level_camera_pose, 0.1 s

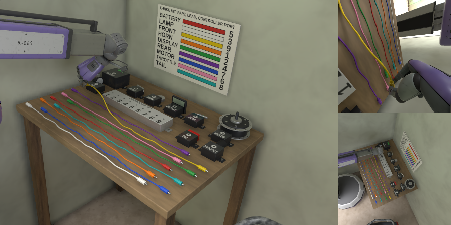R -295 569 1242, -36 74 57, -61 27 -74, 0, tips 15 38 122, 16 61 122, 7 32 74, -8 29 66, -17 30 57. Base. Camera 663, 4 48 88, 100 -9 0
R426642560464574557439527426000t500500500i500500500m500500500r500500500l500500500 B500500500

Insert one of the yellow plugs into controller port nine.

R434634556482580557451543424000t501515494i502487497m500500497r500500497
